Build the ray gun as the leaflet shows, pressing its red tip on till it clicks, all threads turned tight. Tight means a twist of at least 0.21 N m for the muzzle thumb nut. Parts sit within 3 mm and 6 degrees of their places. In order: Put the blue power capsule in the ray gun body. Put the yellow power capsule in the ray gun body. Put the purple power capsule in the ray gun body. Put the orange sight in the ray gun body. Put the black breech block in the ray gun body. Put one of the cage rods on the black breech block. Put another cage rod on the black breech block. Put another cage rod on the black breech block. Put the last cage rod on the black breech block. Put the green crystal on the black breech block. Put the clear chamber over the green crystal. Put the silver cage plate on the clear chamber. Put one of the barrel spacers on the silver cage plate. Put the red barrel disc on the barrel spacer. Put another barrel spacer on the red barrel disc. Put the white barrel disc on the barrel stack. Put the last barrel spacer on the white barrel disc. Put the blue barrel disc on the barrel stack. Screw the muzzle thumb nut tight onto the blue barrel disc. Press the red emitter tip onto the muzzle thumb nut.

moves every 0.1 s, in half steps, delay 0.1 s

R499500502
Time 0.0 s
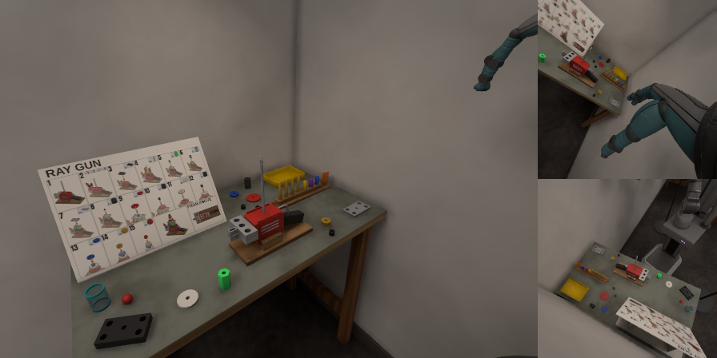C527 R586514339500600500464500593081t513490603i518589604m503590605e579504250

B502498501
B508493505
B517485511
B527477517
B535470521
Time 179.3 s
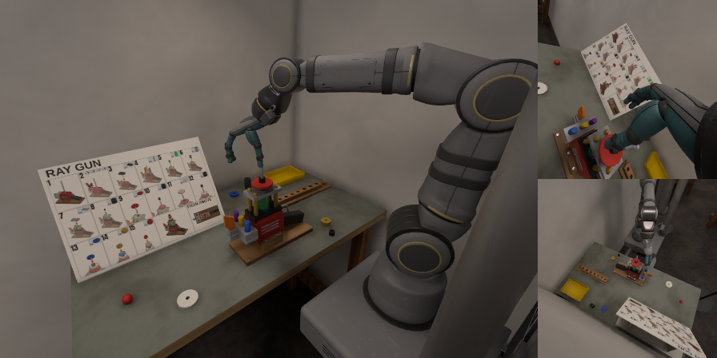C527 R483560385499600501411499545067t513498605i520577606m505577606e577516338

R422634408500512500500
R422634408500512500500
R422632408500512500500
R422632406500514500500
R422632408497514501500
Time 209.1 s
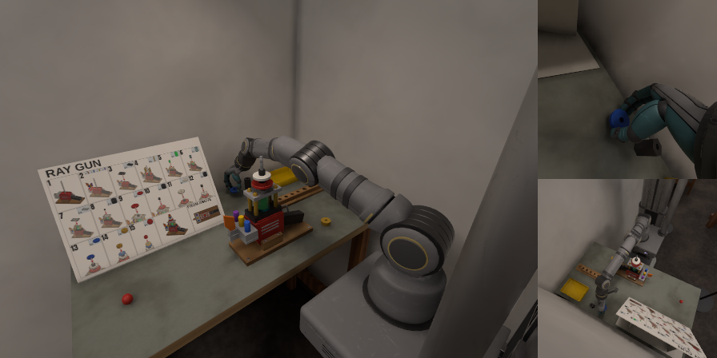C527 R461618467501600503421499561032t512514605i520558605m506559605e525560387

R526388444500490500500e518396442
R538382416500484500500e531376422
R547382394498480499500
R556384378498478499500
R560386369499478497500
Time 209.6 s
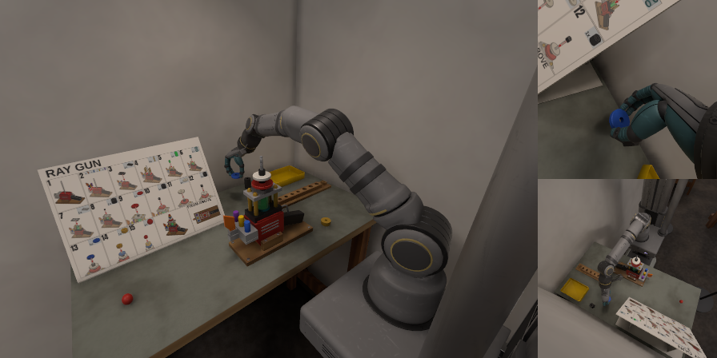C527 R467596453501600503416499554032t512514605i520558605m506559605e529539375

R562386365499476497500
R560386365499476497500
R559384366498476499500
R561384367498476499500
R561384367498476499500
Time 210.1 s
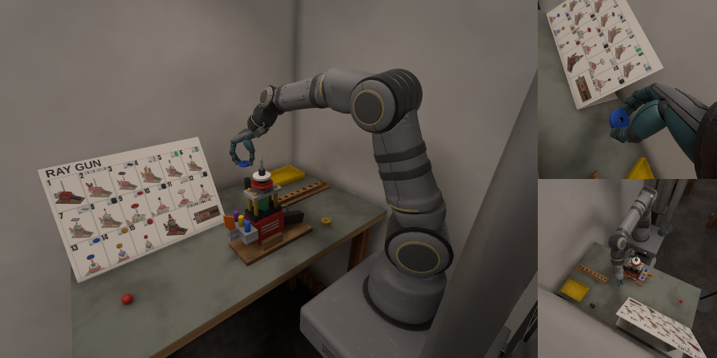C527 R479573427500600504408499540032t512514605i520558605m506559605e548520356

R560386369497476497500
R558392375497478497500
R554406384499480497500
R541446413499484497500
R526486444
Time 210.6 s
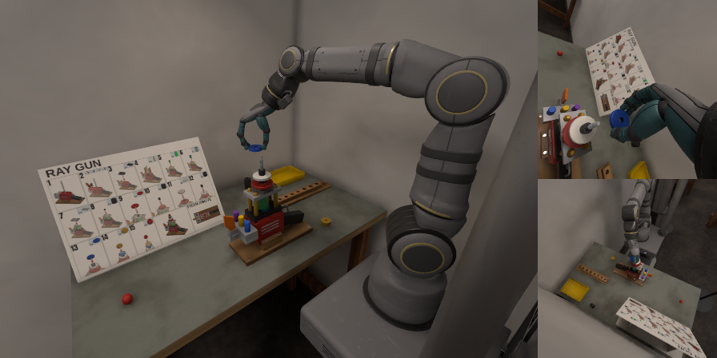C527 R490552401500600503403500526032t512514605i520558605m506559605e571515344

R511510474
R504512491498498499500
hold
hold
hold
hold
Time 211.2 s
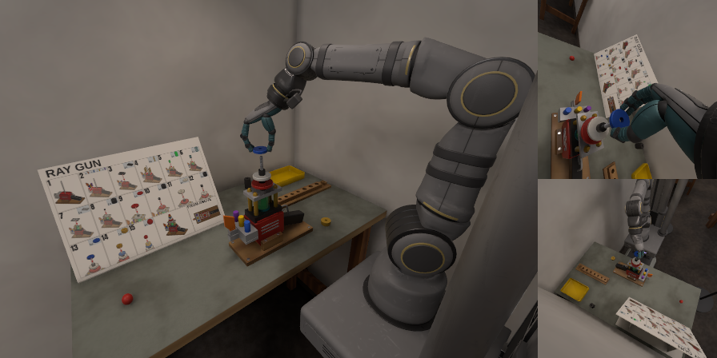C527 R492553396501600503403500522032t512514605i520558605m506559605e577516342

R501504503498500499500
R503508503496500500500
R503512503
R503514503496500500500
R501514503
R501514503
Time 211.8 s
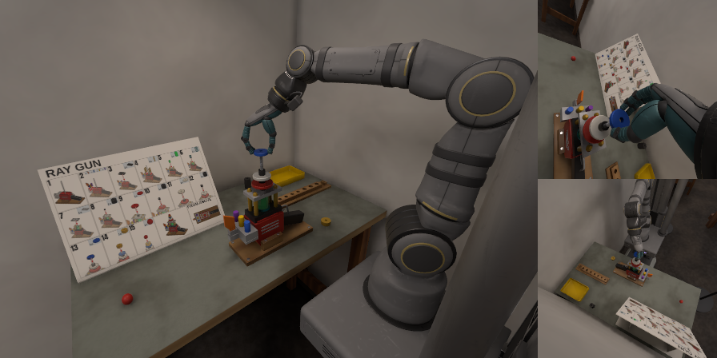C527 R493554396501600500403501522032t512514605i520558605m506559605e577516342

R499514502
R500514500
R500514500
R500514500
R501514503
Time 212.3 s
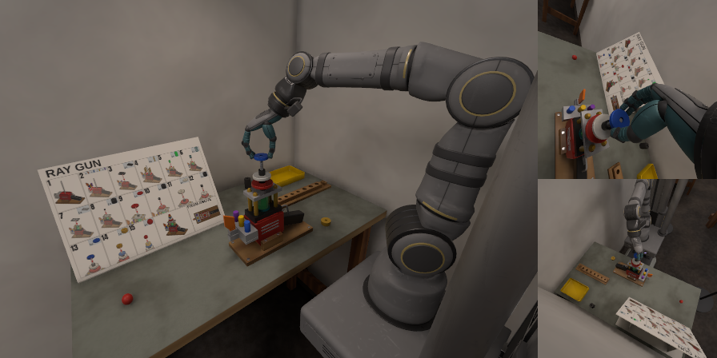C527 R493557396501600500403501522032t512514605i520558605m506559605e577516342

R501516503
R501516503
R499514502
R499514502
R499514502
